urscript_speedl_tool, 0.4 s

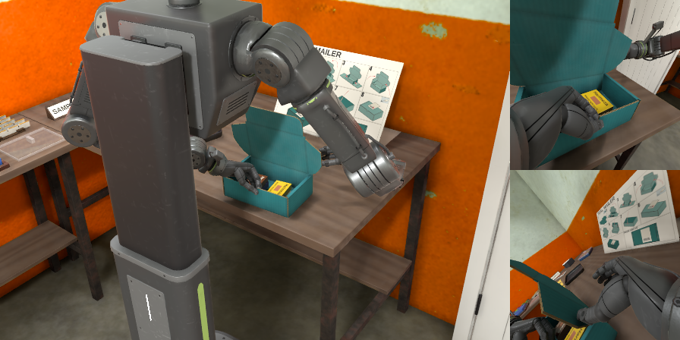R 163 755 1324, -98 18 13, 13 0 99, 56, tips 13 6 105, 17 74 105, 3 74 105, -11 75 102, -23 76 91. L -24 823 1266, 52 72 -47, -68 1 -74, 0, tips 14 -37 103, 14 -46 104, 3 -46 104, -11 -45 102, -23 -45 92. Base. Camera 879, -2 51 86, 100 3 0

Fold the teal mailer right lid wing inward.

speedl(in_tool([0.043, -0.010, 0.091, 0.20, -0.01, -0.04]), a=5) # right
rq_move(94) # right
set_thumb([0.000, 0.010, 0.000]) # right
set_index([0.000, -0.009, 0.000]) # right
set_middle([0.000, -0.011, 0.000]) # right
set_ring([0.000, -0.011, 0.000]) # right
set_little([0.000, -0.011, 0.003]) # right
speedl(in_tool([0.000, 0.000, 0.000, 0.00, 0.00, 0.00]), a=5) # left
rq_move(255) # left
set_thumb([-0.002, 0.000, -0.003]) # left
set_index([0.000, 0.000, 0.000]) # left
set_middle([0.000, 0.000, 0.000]) # left
set_ring([0.001, -0.002, 0.003]) # left
set_little([0.000, 0.000, 0.000]) # left
set_base([0.000, 0.000, 0.000])
